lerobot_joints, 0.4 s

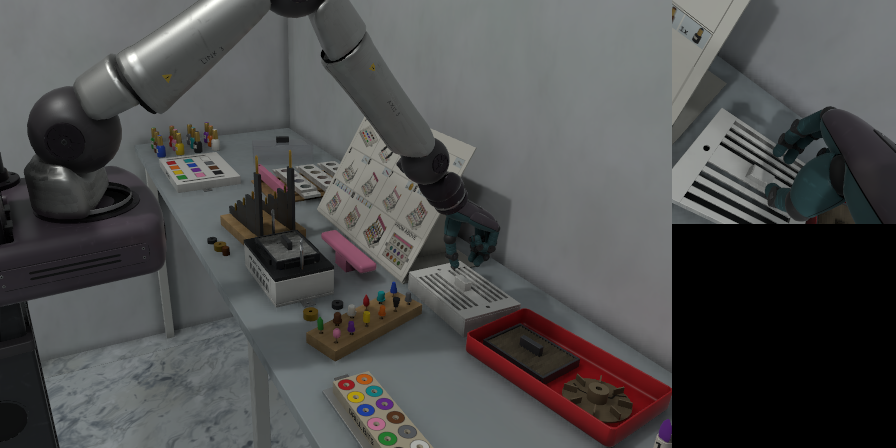R joints 22 57 12 86 -25 2 11, 668 -116 96, 0 0 -100, 100 -8 0, 28, tips 15 25 124, 23 68 126, 7 68 125, -10 40 66, -21 39 59. Torso joints 749. Base. Camera -23 -860 599, 45 80 -40, 87 -49 1
{"j1.pos": 21.9, "j2.pos": 56.6, "j3.pos": 11.5, "j4.pos": 85.7, "j5.pos": -25.1, "j6.pos": 2.4, "j7.pos": 10.6, "grip.pos": 30, "thumb_x.pos": 14.7, "thumb_y.pos": 25.0, "thumb_z.pos": 124.2, "index_x.pos": 23.4, "index_y.pos": 68.5, "index_z.pos": 125.5, "middle_x.pos": 6.7, "middle_y.pos": 68.4, "middle_z.pos": 125.4, "ring_x.pos": -9.7, "ring_y.pos": 40.2, "ring_z.pos": 66.0, "little_x.pos": -21.0, "little_y.pos": 38.8, "little_z.pos": 59.4, "t1.pos": 748.7, "forward.pos": 0.0, "left.pos": 0.0, "turn_left.pos": 0.0}

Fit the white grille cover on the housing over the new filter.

{"j1.pos": 21.3, "j2.pos": 56.9, "j3.pos": 11.0, "j4.pos": 85.6, "j5.pos": -24.9, "j6.pos": 1.8, "j7.pos": 10.8, "grip.pos": 29, "thumb_x.pos": 14.8, "thumb_y.pos": 24.9, "thumb_z.pos": 124.2, "index_x.pos": 23.4, "index_y.pos": 68.5, "index_z.pos": 125.5, "middle_x.pos": 6.7, "middle_y.pos": 68.4, "middle_z.pos": 125.4, "ring_x.pos": -9.8, "ring_y.pos": 40.0, "ring_z.pos": 65.9, "little_x.pos": -20.7, "little_y.pos": 38.6, "little_z.pos": 59.3, "t1.pos": 748.7, "forward.pos": 0.0, "left.pos": 0.0, "turn_left.pos": 0.0}
